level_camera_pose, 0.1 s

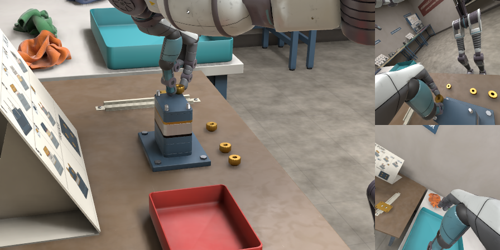R 57 140 1795, 0 100 0, -99 0 -13, 119, tips 21 -14 152, 30 130 154, 6 130 155. L -16 451 1239, 0 100 0, -55 0 -84, 10, tips 21 -35 153, 24 -76 154, 8 -55 92. Camera 585, 0 40 92, 100 -1 0
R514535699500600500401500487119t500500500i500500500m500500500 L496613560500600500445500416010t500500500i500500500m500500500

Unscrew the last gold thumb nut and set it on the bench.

L496613560500600500470500405000t501485496i502512497m501501497
